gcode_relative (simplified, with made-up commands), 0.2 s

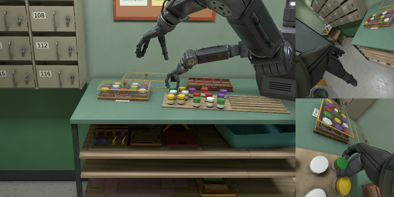R 637 -306 57, 0 0 -100, 99 -13 0, 41, tips 12 12 105, 20 66 106, 5 67 105, -8 33 55, -18 33 50. L 462 236 349, 0 0 -100, -100 0 0, 81, tips 13 10 103, 18 -89 104, 3 -90 105, -11 -90 102, -24 -88 86. Base. Camera -62 1192 581, 47 -82 -34, -87 -50 1

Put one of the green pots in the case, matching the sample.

T1 G91 G1 X-0.2 Y-0.2 Z-2.1 A0.0 B0.0 C0.0 S32.5
T1 M100 (index) 0.0 -3.3 0.0
T1 M100 (middle) 0.0 -2.3 0.0
